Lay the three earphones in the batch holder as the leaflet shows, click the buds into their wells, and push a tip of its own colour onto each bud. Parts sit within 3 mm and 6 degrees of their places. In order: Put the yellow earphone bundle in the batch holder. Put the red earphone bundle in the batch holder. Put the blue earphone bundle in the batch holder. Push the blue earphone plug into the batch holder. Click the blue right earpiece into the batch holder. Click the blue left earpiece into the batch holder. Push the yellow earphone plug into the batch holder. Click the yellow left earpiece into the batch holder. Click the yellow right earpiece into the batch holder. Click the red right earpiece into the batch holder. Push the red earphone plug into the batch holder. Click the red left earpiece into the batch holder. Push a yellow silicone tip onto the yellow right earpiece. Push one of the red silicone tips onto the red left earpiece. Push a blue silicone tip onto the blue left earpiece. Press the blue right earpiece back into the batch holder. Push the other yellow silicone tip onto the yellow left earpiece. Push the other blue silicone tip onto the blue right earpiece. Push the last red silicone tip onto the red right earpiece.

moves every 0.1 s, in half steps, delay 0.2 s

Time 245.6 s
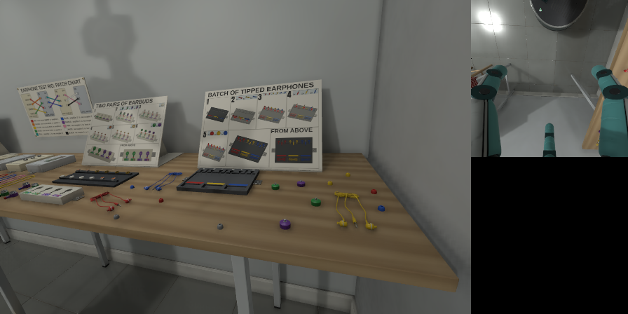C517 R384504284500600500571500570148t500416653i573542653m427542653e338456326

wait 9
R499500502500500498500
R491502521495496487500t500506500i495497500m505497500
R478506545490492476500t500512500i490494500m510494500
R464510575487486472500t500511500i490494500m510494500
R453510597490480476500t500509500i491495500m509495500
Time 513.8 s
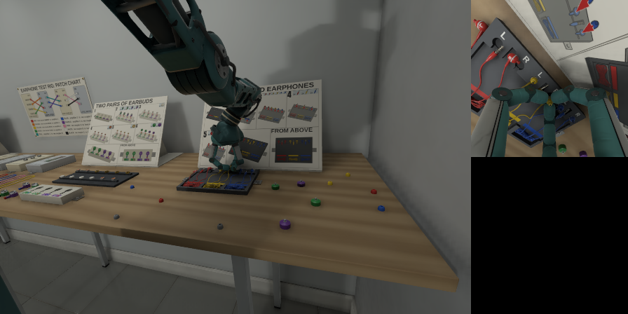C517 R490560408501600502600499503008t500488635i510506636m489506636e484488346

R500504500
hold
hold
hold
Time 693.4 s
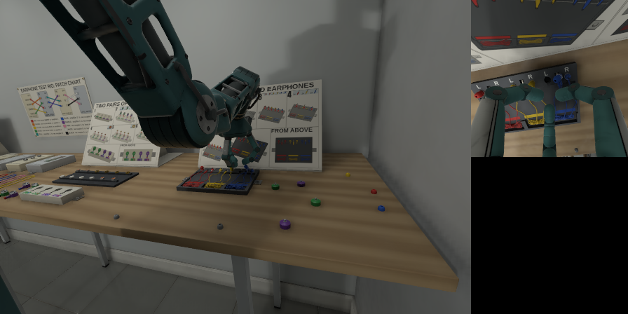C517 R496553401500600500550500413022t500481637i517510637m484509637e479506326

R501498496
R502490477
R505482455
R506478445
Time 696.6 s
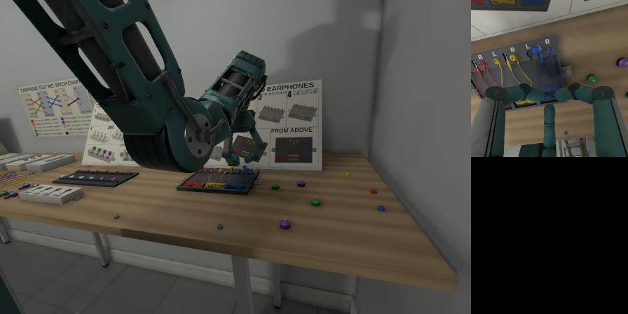C517 R498547387500600500550500413022t500481637i517510637m484510637e477511316

R489522505
R479542507
R477552508
R483552504
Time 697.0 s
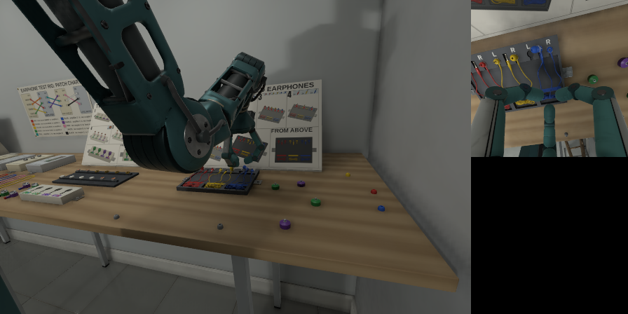C517 R497549387500600500550500413022t500481637i517510637m484510637e477511316

R490542502
R498530500
R500516500
hold
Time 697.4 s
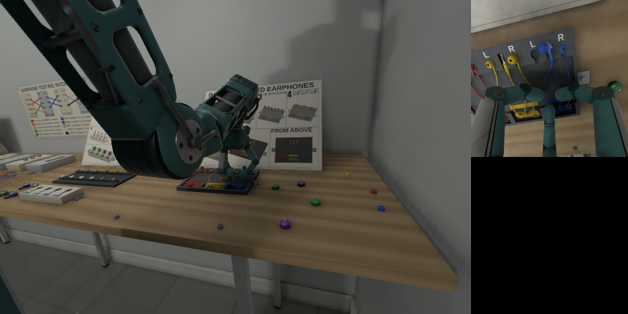C517 R493560389500600500550500413022t500481637i517510637m484510637e474513314

R500500500
hold
hold
hold
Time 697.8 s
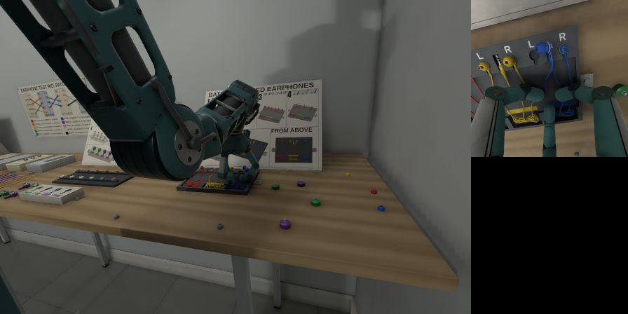C517 R493561389500600500550500413022t500481637i517510637m484509637e474513314

hold
Rt500506500i496497500m504498500
hold
Ri495497500m504497500
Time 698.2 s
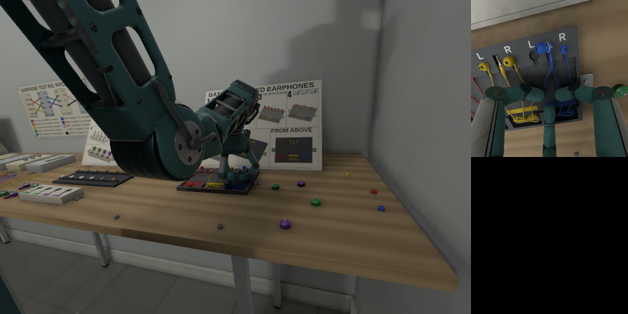C517 R493561389500600500550500413022t500481637i517510637m484509637e474513314

Rt500504500i495497500m505497500
Rt500504500i495497500
Rt500504500i495497500m505497500
Rt500505500i495497500m505497500
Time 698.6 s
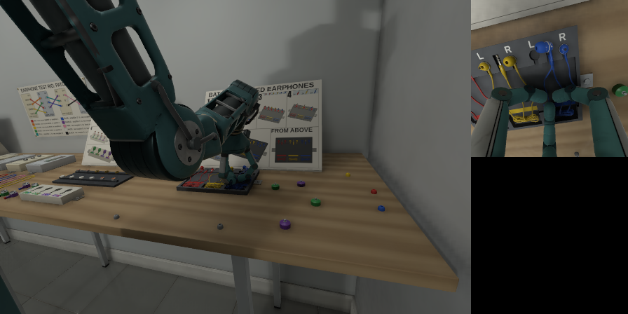C517 R493561389500600500550500413010t500487637i512507637m488507637e474513314

Rt500505500i495497500m505497500
Rt500505499i495497499m505497499
Rt500506499i494497499m506497499
Rt500507498i493496498m507496498
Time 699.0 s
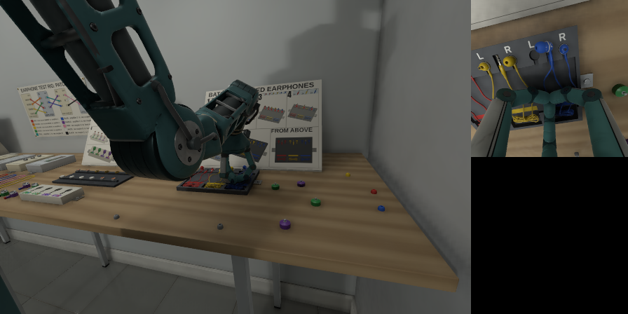C517 R493561389500600500550500413000t500492638i507504638m492504638e474513314

Rt500505498i495497497m505497497
Rt500505496i493496494m506496495
Rt500507495i491495493m509495493
Rt500505495i492496493m507496493
